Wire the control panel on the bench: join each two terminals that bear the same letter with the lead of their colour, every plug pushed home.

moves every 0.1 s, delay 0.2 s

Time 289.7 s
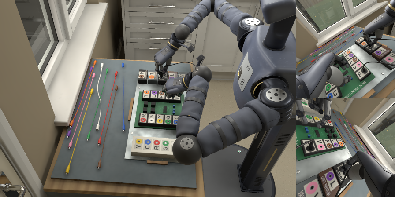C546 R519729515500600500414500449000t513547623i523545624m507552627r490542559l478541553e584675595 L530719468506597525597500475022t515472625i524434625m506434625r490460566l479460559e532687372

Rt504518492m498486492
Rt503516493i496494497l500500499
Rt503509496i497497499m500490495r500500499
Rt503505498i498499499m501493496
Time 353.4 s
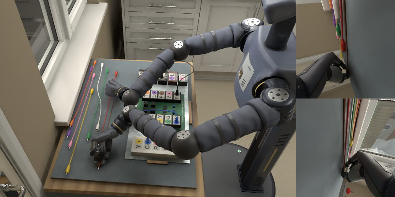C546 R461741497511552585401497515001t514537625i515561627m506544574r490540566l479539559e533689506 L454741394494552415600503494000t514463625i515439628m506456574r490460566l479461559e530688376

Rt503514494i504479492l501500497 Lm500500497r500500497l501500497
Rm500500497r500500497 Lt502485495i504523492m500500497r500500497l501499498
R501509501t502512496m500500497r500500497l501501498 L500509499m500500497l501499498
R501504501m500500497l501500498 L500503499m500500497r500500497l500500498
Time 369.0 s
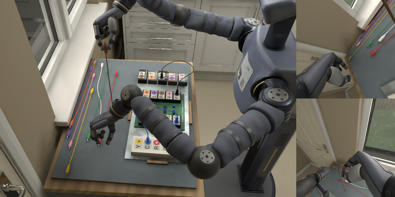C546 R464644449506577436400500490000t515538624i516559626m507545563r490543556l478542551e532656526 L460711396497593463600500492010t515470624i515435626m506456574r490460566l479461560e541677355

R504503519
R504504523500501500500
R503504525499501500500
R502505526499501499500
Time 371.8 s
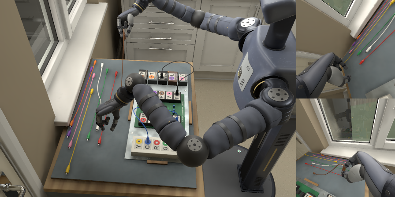C546 R472689538498572431400500503000t515538624i516559626m507545563r490543556l478542551e566692582 L462714416497593463600500492010t515470624i515435626m506456574r490460566l479461560e534678365

R502527518499502500500 L504505531
R502526516 L504505531
R501522513500501500500 L504505530e491500524
R501519511500501500500 L503505527e493497520
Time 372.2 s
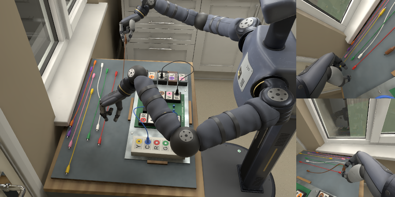C546 R472701546496571430400500506000t515538624i516559626m507545563r490543556l478542551e572697584 L464716430497593463600500492010t515470624i515435626m506456574r490460566l479461560e530680374

R501513508500501500500 L502503520e495500516
R501509505 L502502513
L501501506
R500501500 L500500501
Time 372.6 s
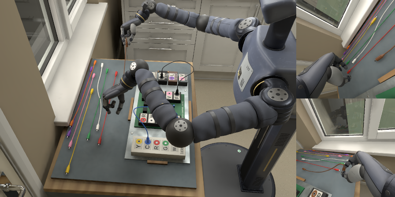C546 R473709550495571430400500507000t515538624i516559626m507545563r490543556l478542551e575700585 L465718440497593463600500492010t515470624i515435626m506456574r490460566l479461560e527680383

hold
hold
hold
L501504506496501500500
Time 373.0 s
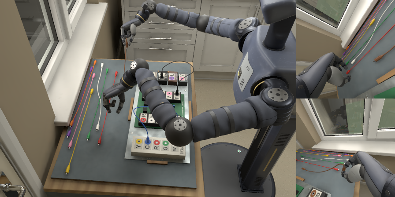C546 R472709551495571430400500507000t515538624i516559626m507545563r490543556l478542551e575700585 L465718441497593463600500492010t515470624i515435626m506456574r490460566l479461560e527681384

L501509513491501501500
L501514521487502502500
L502517526484502502500
L503520529482503502500
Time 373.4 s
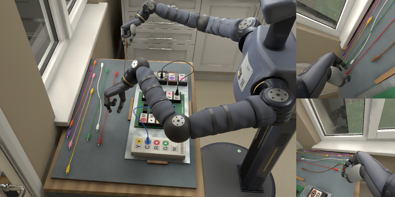C546 R473709550495571430400500507000t515538624i516559626m507545563r490543556l478542551e575700585 L465721444496589455600500491010t515470624i515435626m506456574r490460566l479461560e526681389

L503521529482503503500
L502521528482503503500
L502520527482503502500
L502520525484503502500e511518544
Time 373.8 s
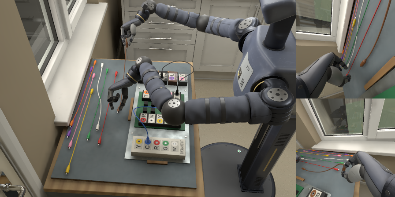C546 R472709551495571430400500507000t515538624i516559626m507545563r490543556l478542551e575700585 L466729456491574433599501487010t515470624i515435626m506456574r490460566l479461560e524683407

L502519520487502502500e513521537
L502517511492501501500e510517523
L500513504497501501500e506512510
L496508501
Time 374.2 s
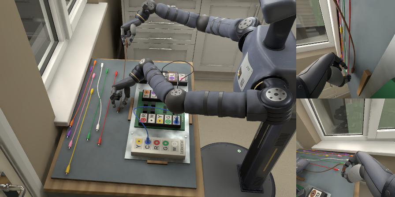C546 R472709551495571430400500507000t515538624i516559626m507545563r490543556l478542551e575700585 L467737465487557419599500484010t515470624i515435626m506456574r490460566l479461560e528690427

L494504501
L494503501
L496504501
L498507500t501499500
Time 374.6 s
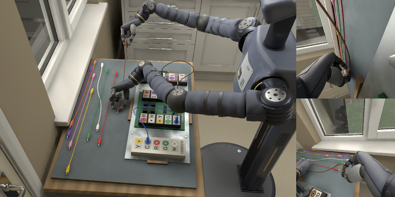C546 R472709551495571430400500507000t515538624i516559626m507545563r490543556l478542551e575700585 L465740466486556418599500484010t514471624i515435626m506456574r490460566l479461560e530693431

L499510499t503498500
L500510499
L501512499t501496500i501505500
L500512499t501496500i501507500
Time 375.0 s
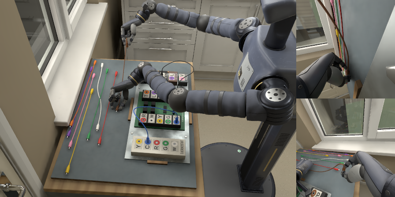C546 R473709551495571430400500507000t515538624i516559626m507545563r490543556l478542551e575700585 L464741466485555418599501483010t514471624i515436626m506456574r490460566l479461560e531694433

Lt501495500i501508499
Lt502495500i502510499
Lt502495500i502511499
Lt502494500i502511499
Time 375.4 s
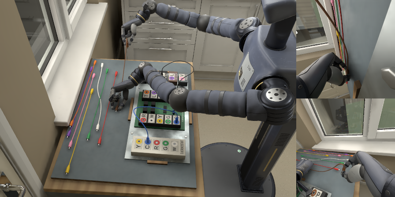C546 R473709551495571430400500507000t515538624i516559626m507545563r490543556l478542551e575700585 L464741467484555418599503483006t514467624i515437627m506456574r490460566l479461560e532694433

Li502511498
Lt502493500
Lt502495499i502513497
Lt502490497i503518495m500500498r500500499l500500498
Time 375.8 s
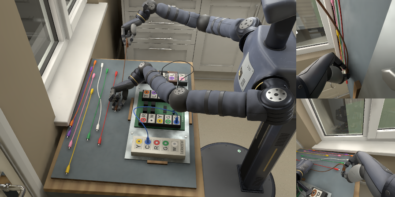C546 R473709551495571430400500507000t515538624i516559626m507545563r490543556l478542551e575700585 L464741467484555418599503483002t513464625i515440628m506456574r490460566l479461560e532694433

Lt503486494i504523492m500500497r500500497
Lt503485494i504524492m500500497l501500497
Lt503485494i505525491m500500497r500500497l501499497
R498501500 L502507498m500500497r500500497
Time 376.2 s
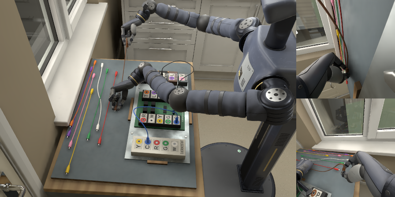C546 R473709551495571430400500507000t515538624i516559626m507545563r490543556l478542551e575700585 L464741467484555418599503483000t514462624i515440627m506456572r490460564l479461558e532694433

L502501498m500500497r500500497l500500498
L502495498m500500497r500500497l500500498
L502491499
L501491499t502486496i503519494m500500497r500499497l500499498
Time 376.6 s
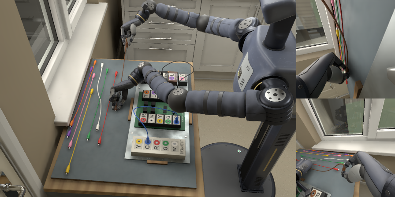C546 R472710551495571430400500507000t515538624i516559626m507545563r490543556l478542551e575700585 L464741466485556418599501483000t514463624i515442627m507456568r490460560l479460555e531694432

Lt501490497i502514496m500500497l500499498
Lt501491498i502512497m500499498
Lt502489497r499498500
Lt502487497
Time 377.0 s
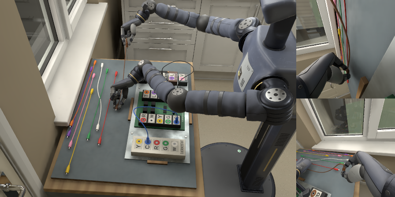C546 R473709551495571430400500507000t515538624i516559626m507545563r490543556l478542551e575700585 L464738466486556418599500483001t514466625i516444627m507456564r490459557l479459552e530693431

Lm500500501
Lt503484496i502511497
L500498500t503483494i502512496m500500499r500500499l500499500
L500497500r500499499
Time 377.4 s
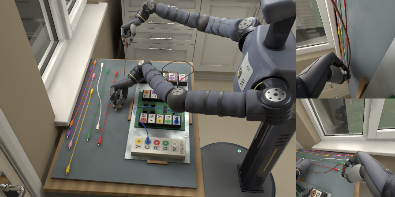C546 R473709551495571430400500507000t515538624i516559626m507545563r490543556l478542551e575700585 L464738466486556418599500483001t514467626i516445626m507455565r490458558l478459552e530692431

L500496500l500499499
L500495500i502515495r500499499
hold
hold
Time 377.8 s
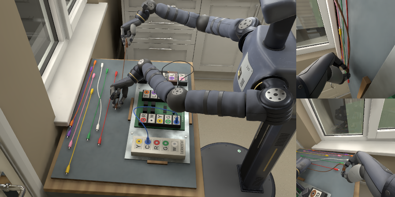C546 R472709551495571430400500507000t515538624i516559626m507545563r490543556l478542551e575700585 L464737466486556418599500483000t515464625i516443627m507455563r490457557l478458551e530692431

hold
hold
R500495501 L500495501501500500500
R501489502500501500500 L501488502503500500500
R501483503501501500500 L502478503506500499500
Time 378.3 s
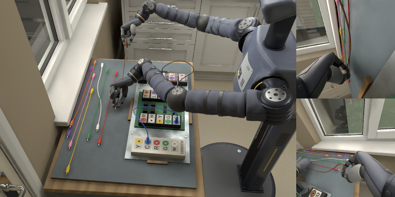C546 R472709551495571430400500507000t515538624i516559626m507545563r490543556l478542551e575700585 L464736466486556418599500483000t515464625i516443627m507455563r490457556l478458551e530692431

R502481503502501500500 L504472504509499498500
R502487501502502500500 L505468503513499498500
R503496499502502499500 L507468503516499498500e491479480
R504503497503502499500 L509467503517499498500e491472478
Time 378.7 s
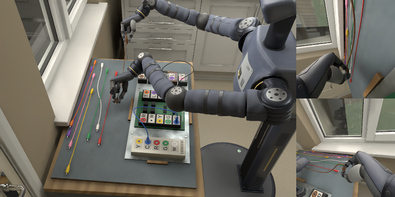C546 R473703552494572431400500508000t515538624i516559626m507545563r490543556l478542551e575698586 L465728468487563424599500484000t515464625i516443627m507455563r490457556l478458551e528687428

R504506497503502500500 L510468503518499498500e493473476
R505507496503503500500 L511470503518499498500t502483494i503517494m500500499e495480477
R505505494503503500500e507497505 L512471502518499497500t502481493i503519493
R505501491503502499500 L514475501519499497500t501485495i502515495r500500499
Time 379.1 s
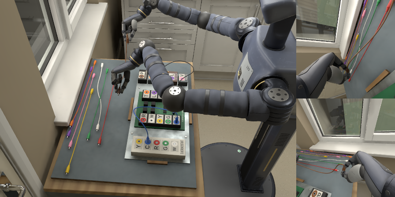C546 R474704551493575434401501512000t515538624i516559626m507545563r490543556l478542551e577697587 L469715470490581442599502485000t515464625i516443627m507455563r490457556l478458551e525677418

R505495488503502499500 L516480500519499497500t502484495
R507492484503503499500 L519484498518499497500t502485495e499497475
R508488483503503500500 L520486498518498498500e500490471
R508486482503502500500 L521487499519499498500t502484495i503516495e501491471
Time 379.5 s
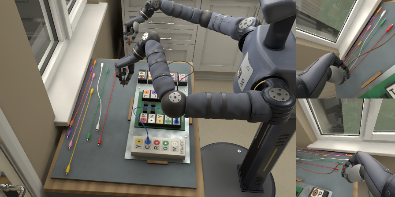C546 R476704548491578438401501515000t515538624i516559626m507545563r490543556l478542551e579696589 L475704472493594467599502486000t514464625i516443627m507455563r490457556l478458551e523675408

R508487482503502499500 L522488499519499497500t502482494i503518494e502499473
R508490482503502499500e497495500 L522490499518499497500t502480493i503521493e503509475
R508493482503502499500 L523494499518499497500t502482494i503519494
R509498481503502500500t501512496 L525499500518499497500t502485495i503516495
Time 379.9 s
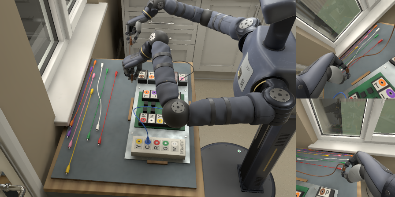C546 R480699540489581442402501520000t515538624i516559626m507545563r490543556l478542551e578694589 L484699472497600494599503489000t515463625i516442627m507455563r490457556l478458551e524672395

R510504480503502499500 L527505502518499497500i502514496
R510507481503503499500 L527509503519499497500
R509510481503503500500 L528512503519499497500
R510512480502502499500 L528514504517500498500
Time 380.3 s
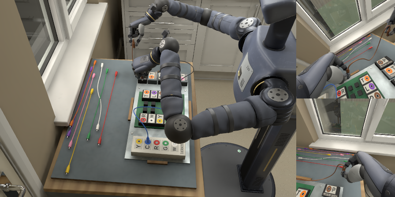C546 R484698532488583446403501523000t515538624i516559626m507545563r490543556l478542551e577693589 L495698474500598521600502491000t514465625i516444627m507455562r490457556l478458551e526681386

R510513481502502499500 L527515504516500498500e514533486
R509517483502501500500 L522519505513499498500e514533491
R508521485502501500500 L517522507509499499500
R506525488 L513526509504500499500
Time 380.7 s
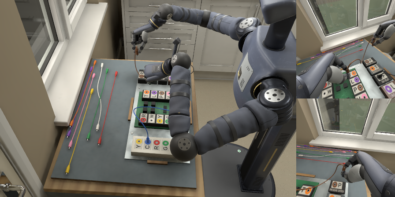C546 R488703524486585450404501527000t515538624i516559626m507545563r490543556l478542551e577695588 L508703476503588546600501492000t514465625i516444627m507455562r490457556l478458551e532695378

R505528490 L510528509
R505528491 L509527509
R505525492 L508525508
R504519493 L506519506
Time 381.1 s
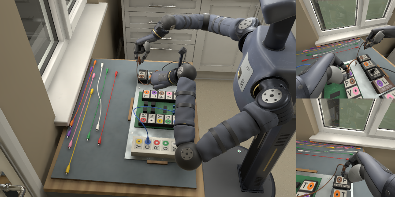C546 R490714519486586451404500528000t515538624i516559626m507545563r490543556l478542551e578700587 L514714480504584554600500493000t514465625i516444627m507455562r490457556l478458551e536705377

R503512495 L504513504
R502506498
L500502500
hold
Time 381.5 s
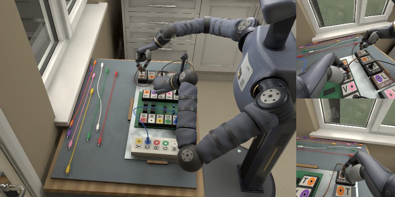C546 R492722516486586451404500528000t515538624i516559626m507545563r490543556l478542551e580703586 L516723483504584554600500493000t514465625i516444627m507455562r490457556l478458551e538711379

hold
hold
R500502500 L500502500
R500504500500500501500 L500505500500500501500
R500505499501500503500 L500507500
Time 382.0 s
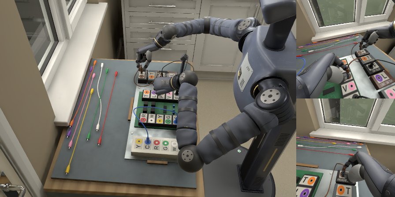C546 R492723516486586451404500528000t515538624i516559626m507545563r490543556l478542551e580703586 L516723483504584554600500493000t514465625i516444627m507455562r490457556l478458551e538711379

R501505499501500503500 L500507501
R501506499500500502500 L500507501
R500506500500500501500 L500506500e502501498
R500505500 L500506500e501499497
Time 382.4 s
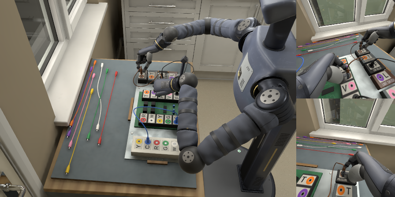C546 R492725516483586452404497528000t515538624i516559626m507545563r490543556l478542551e581704586 L516726483503584553600501493000t514465625i516444627m507455562r490457556l478458551e539712379

R500504500 L500505500
R500504500 L500504500
R500504500 L500503500
hold
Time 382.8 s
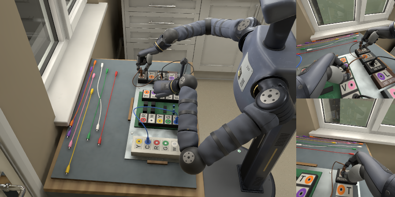C546 R492727516483586452404496528000t515538624i516559626m507545563r490543556l478542551e582705586 L516728483503584554600501493000t514465625i516444627m507455562r490457556l478458551e540713378

Rt501514495i502486496
Rt501516494i502484495 Lt503481493i502515495
Rt502518493i503482494 Lt503479492i503517494
Rt502520492i504479492 L500501500t504478492i504520493
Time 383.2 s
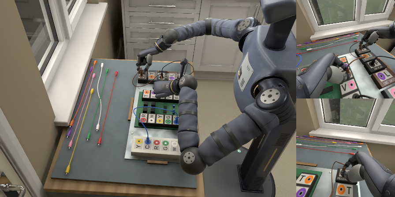C546 R492728516482586452404496528000t515538624i516560627m507545563r490543556l478542551e582705586 L516729483503584554600501493000t514464625i516443627m507455562r490457556l478458551e540713378

Rt502521491i504477491 Lt502486495i502515495
Rt502522491i503476490 Li500516495
Rt502521491 L499500500t503485495i499517494
Lt504487496i503517495
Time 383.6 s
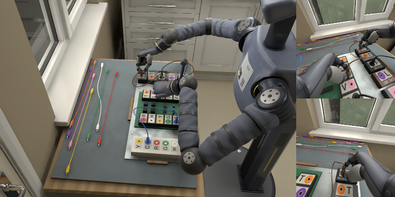C546 R492728516483586452404496528000t516539623i518560627m507545563r490543556l478542551e583705586 L516729483504584553600501493000t514463624i517442627m507455562r490457556l478458551e540713378

hold
Lt502486495i502516495
Lt502485495
L500501500
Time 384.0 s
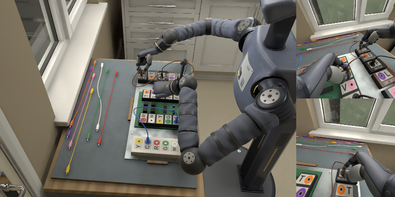C546 R492728516482586452404496528000t515539623i515560627m507545563r490543556l478542551e582705586 L516729483503584554600501493000t515464625i517443627m507455562r490457556l478458551e540713378

R501504500 L500503500i502513496
R501506500 L501505499t502483494
R501508500 L501507499t502480493i502515495
R501508500 L501508500t503478492i503517494
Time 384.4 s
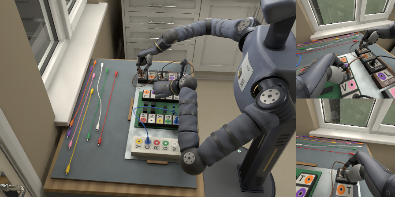C546 R492728516482586452404496528000t516539623i516560627m507545563r490543556l478542551e583705586 L516729483503584554600501493000t515465625i516444627m507455562r490457556l478458551e541713378

R501508500 Lt503476491i503519493
Lt503475490i504521492
Lt502474489i504523491
hold
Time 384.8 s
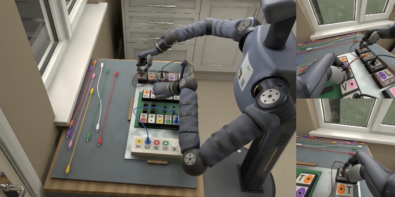C546 R492729516482586452404495528000t516540623i516560627m507545563r490543556l478542551e583706586 L516730483503584554600501493000t515465625i516445626m507455562r490457556l478458551e541714377

hold
R501505499 Lt503474490i504525490
R502505499
R502506499
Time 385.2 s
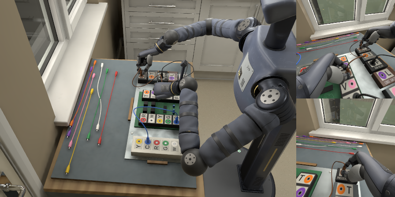C546 R492729516482586452404495528000t516540623i516560627m507545563r490543556l478542551e583706586 L516731483503584554600501493000t515463624i517443627m507455562r490457556l478458551e541714377

R502507499
hold
hold
R502505499 L501502500
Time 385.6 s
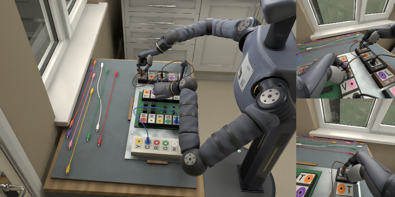C546 R493729516481586452404495528000t516540623i516560627m507545563r490543556l478542551e583706586 L516731483503584554600501493000t516463625i516443627m507455562r490457556l478458551e541714377

R502503499t501516494i503481493 L501501500t502481493i504520493
R501502499t500505498i501493498 L500500500t500493498i501507498
Rt500499500i500501500 Lt500501500i499499500
R500502499t500498500i499502500 Lt500502500i498498500
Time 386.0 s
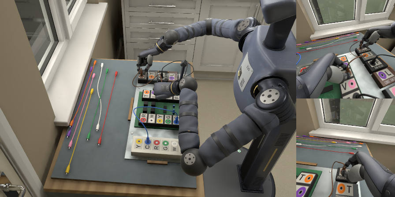C546 R493729516482586452404495528000t516540623i516561627m507545563r490543556l478542551e583706586 L516731483503584554600501493000t516463625i519443627m507455562r490457556l478458551e541714377

Rt500497500i499502500 L499500500t501503500i499498500
Rt500496500i499503499 Lt501504500i499497500
R500499501t500493501i500504499m500498503r500500503l501498502 L500499499t500509499i498492498m500501505r500502504l500502504
R502498505i500501499m500499503r500499504l500499503 L500498495t500507499i499495498m500501504r500501504l500501503
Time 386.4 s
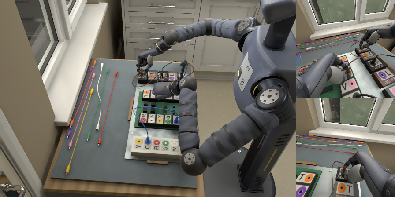C546 R493729515483586452404496528003t516537623i515564627m507545563r490543556l478542551e583706586 L516731483504584553600501493004t515466625i516440627m507455562r490457556l478458551e541714377

R504497510m500499507r500498507l501498506 L499497489t500501500i500498499m500501508r500502507l501502505
R505496514501499501500m500500506r500499504l500500504 L499497485500501500500t500498500r500500504l501500503
R505495515502497500500i500498500m500500504r500501503l500500502 L499496484499502501500m500499504r500499503l500500503
R503495513505493500500m500500502r500500502l500500502 L499494487495505502500m500500502r500500502l500500502
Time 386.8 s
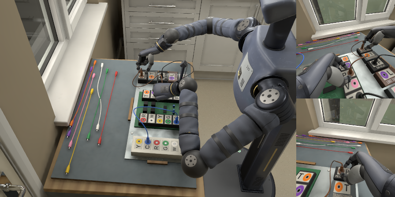C546 R494728518483586452404496528009t515531624i515565626m507543569r490541562l478540556e585705588 L516730480504584553600501492011t515472624i515435626m507457569r490459562l478460555e542713375

R499495510508488500500m499500502r500500502 L499494492492509503500i500501499m500500502
R497495507510485501500 L499494495490511504500l500500501
R497495506510485501500m500500502r500499501l501500501 L499494495489512504500m499500502r500501501l501500501
R498494505511485500500m500500502r500499501 L499493495489512504500
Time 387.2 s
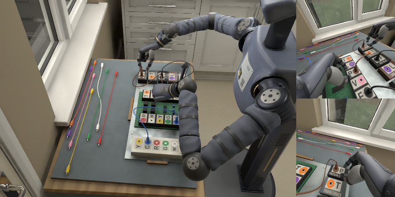C546 R495726524488590458401494514008t515530624i515564626m506543572r490541564l478540558e587700591 L516727475505589546598503482009t515471624i515436625m507457573r490459564l478460558e542709370

R498494505511485500500 L500493495490512504500r500501501e491480499
R498494505511484501500r500500501l500499501 L500493495490511504500r500500501l500501501
R497494506511484501500 L500493495489511504500
R498495506511485500500 L500494496489512504500
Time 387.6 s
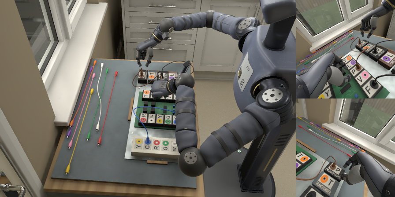C546 R494724527496596472401493490008t515530624i515564626m506543574r490540565l479540559e584697591 L515725472506595530593505465009t515471624i515436625m506457574r490460565l479460559e538701369

R498495505510485500500e490491498 L500494496490512504500
R498495505510484501500 L500494495490511504500
R498495505510485501500 L500494495490511504500
R499496504509487500500 L500495497491510503500
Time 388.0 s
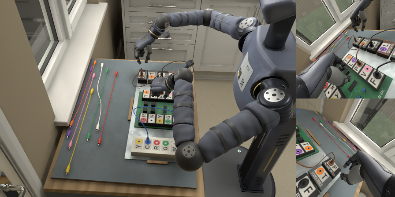C546 R493722530500599487406495466008t515530624i515564626m506543574r490540566l478539560e580694590 L515722469504599513585504448009t515471624i515436625m506457574r490460566l479461560e535694370

R499496504508490500500 L500496497493508503500
R499498502504494500500 L500497498496504502500
hold
hold
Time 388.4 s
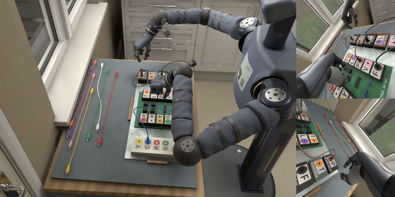C546 R493720532500600500414500449008t515530624i515564626m506543574r490540566l478539560e577692589 L515720467500600501578501437009t515471624i515436625m506457574r490460566l479461560e533689371

hold
Lt499501501i500498501m500500501
Lt499510502i500488502m500499511
Lt499524502i501474502m499488532
Lt500534499i504467499m498460546
Lt501531497i507472497m500440536
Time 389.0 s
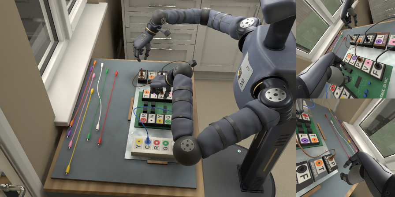C546 R492720532501600499414500449008t515530624i515564626m506543574r490540566l478539560e576692589 L515720467500600500578501437019t515477626i516428627m506457582r490460566l479461560e532688372

Li507484497m501455516
Lm502474502
hold
hold
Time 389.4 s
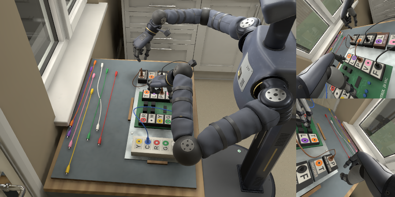C546 R492720532501600499414500449008t515530624i515564626m506543574r490540566l478539560e576692589 L515720467500600500578501437096t515511623i523395624m505400626r490460566l479461560e533688372

hold
Rt499498500i500502500m500500501
Rt499489502i500513502m499501512
Rt499475502i501526501m499512532
Rt500465500i504533499m498540546
Rt501469497i507527497m501559536
